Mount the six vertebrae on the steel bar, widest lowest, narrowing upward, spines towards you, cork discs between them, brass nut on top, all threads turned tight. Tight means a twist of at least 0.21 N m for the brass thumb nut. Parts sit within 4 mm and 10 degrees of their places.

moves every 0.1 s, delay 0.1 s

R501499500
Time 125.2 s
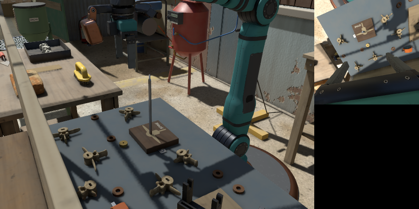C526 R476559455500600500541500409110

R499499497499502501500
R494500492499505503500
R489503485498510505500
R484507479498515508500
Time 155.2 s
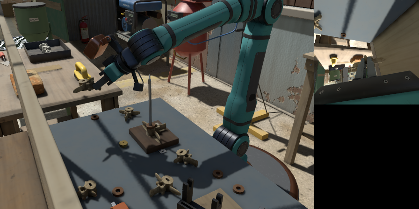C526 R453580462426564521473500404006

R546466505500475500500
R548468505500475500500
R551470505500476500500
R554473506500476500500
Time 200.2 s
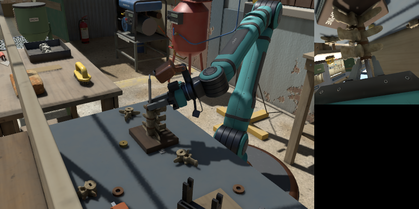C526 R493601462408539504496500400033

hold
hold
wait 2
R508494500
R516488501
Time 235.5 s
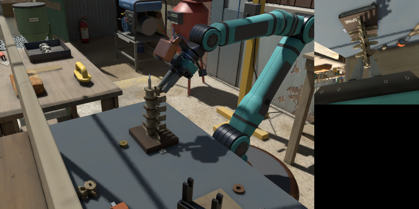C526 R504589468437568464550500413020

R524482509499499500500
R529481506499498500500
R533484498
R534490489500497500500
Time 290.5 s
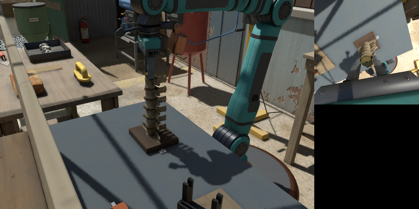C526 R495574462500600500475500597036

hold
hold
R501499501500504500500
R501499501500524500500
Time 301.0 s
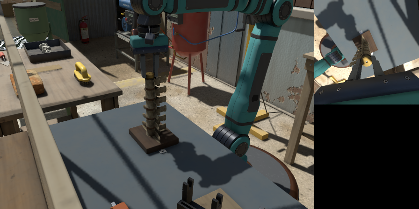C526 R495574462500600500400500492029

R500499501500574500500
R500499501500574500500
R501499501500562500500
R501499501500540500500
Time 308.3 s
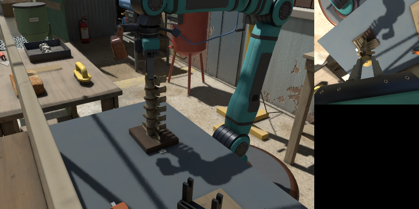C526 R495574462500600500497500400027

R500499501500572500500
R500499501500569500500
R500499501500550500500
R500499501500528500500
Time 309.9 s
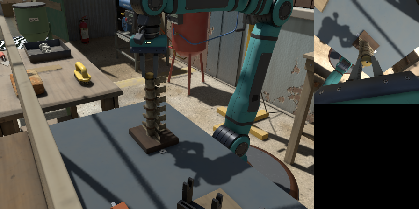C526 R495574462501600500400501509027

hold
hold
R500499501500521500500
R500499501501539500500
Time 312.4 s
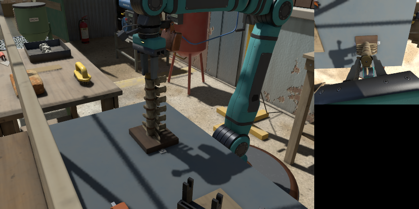C526 R495574462500600500431500573036

R501499501500436500500
R501499500500432501500
R501499500500431501500
R501499500500431501500
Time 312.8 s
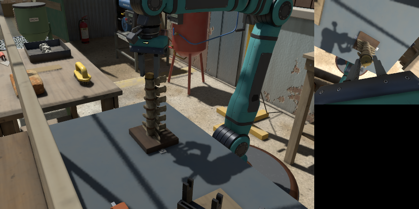C526 R495574462500600500401500512036

R501499501500430500500
R501499501500430500500
R501499501500430500500
R501499500500431500500
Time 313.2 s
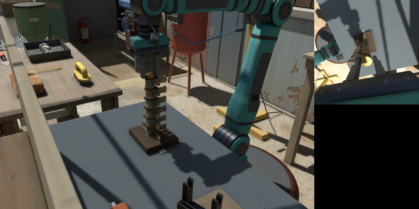C526 R495574463500600500422500438036

R501499500500431500500
R501499500500442500500
R501499501499463501500
hold
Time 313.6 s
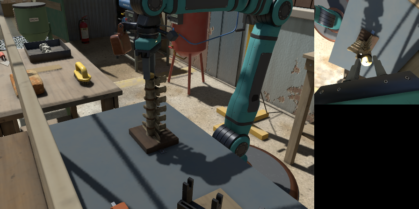C526 R495574462500600501482501402036

hold
R501499500500499500500
hold
R501499500500500500464
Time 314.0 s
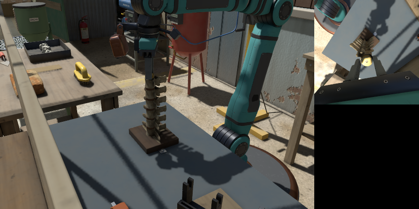C526 R495574463500600500491500400036

R501499501500500500500
hold
hold
hold
hold
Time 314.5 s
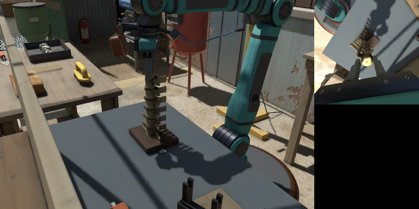C526 R495574463500600500491500400031

hold
hold
R501499501500511500500
R501499501500529500500
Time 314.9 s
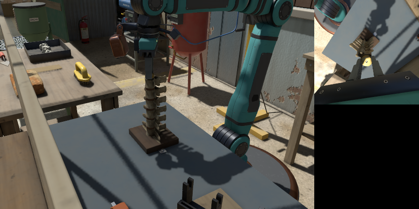C526 R495574462500600500489500401027

R501499501500546500500
R501499501500557500500
R500499501500552500500
R500499501500534500500
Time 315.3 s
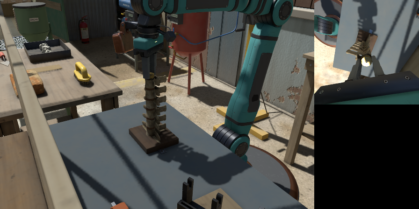C526 R495574462500600500440500420030

R501499501500517500500
hold
R501499500
hold
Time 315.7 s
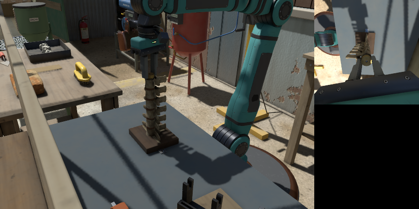C526 R495574463500600500429500429028

R501499500500503500500
R501499500500519500500
R501499500500538500500
R501499500500553500500
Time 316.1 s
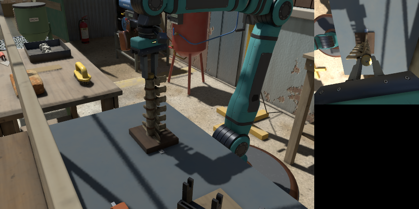C526 R495574463500600500418500443028

R501499500500556500500
R501499500500543500500
R500499500500525500500
hold
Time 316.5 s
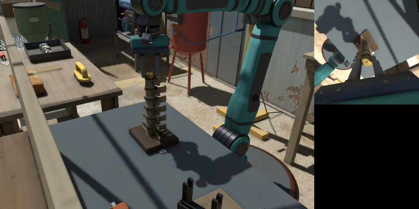C526 R495574462500600500401500488029

R500499501
hold
hold
R500499501500521500500
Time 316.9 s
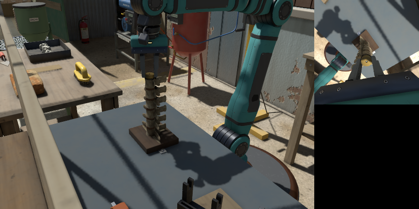C526 R495574462500600500400500491029

R500499501500539500500
R500499500500538500500
R500499500500524500500
hold
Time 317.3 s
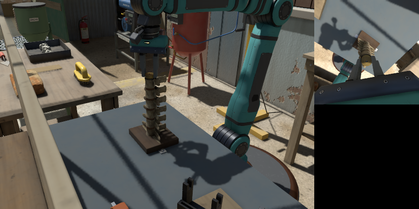C526 R495574462501600500403501525028

hold
hold
hold
R500499501500501501518
hold
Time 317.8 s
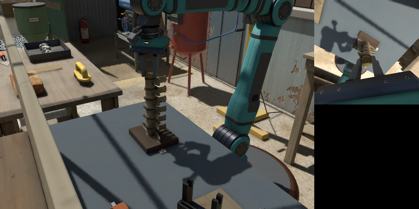C526 R495574462501600500404501528028

hold
hold
R502494500
R502485500
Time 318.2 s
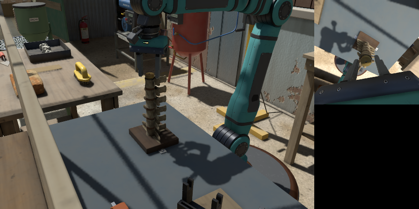C526 R494574463500600500404500529046

R506473503
R513464507
R525461514
R537464520
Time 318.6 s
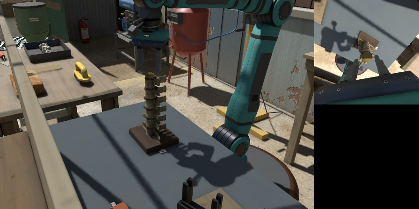C526 R497566464500600500404500529046

R546471525
R551477528
R549482527
R544486524
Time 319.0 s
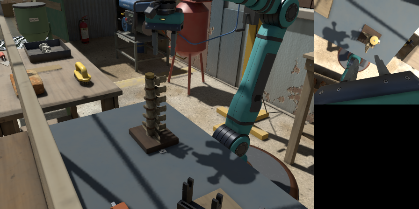C526 R511557472500600500404500529046

R535489519
R526492514
R516495509
hold
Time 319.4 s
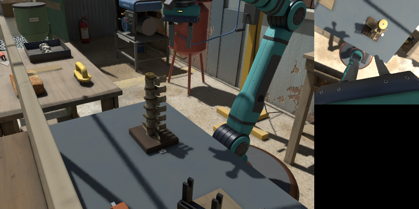C526 R522553478500600500404500529046

hold
hold
R501499500
hold
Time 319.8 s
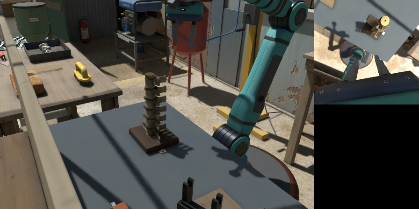C526 R523553479500600500404500529046

hold
hold
hold
hold
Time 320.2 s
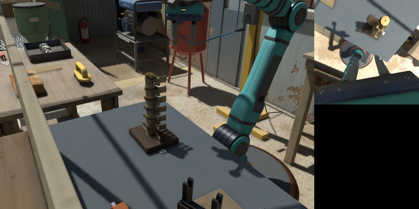C526 R523553479500600500404500529046

hold
hold
hold
hold
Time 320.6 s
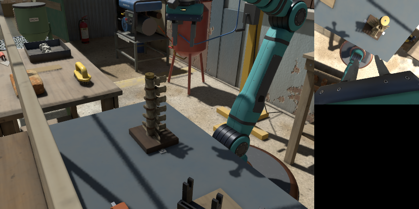C526 R523553479500600500404500529046

done
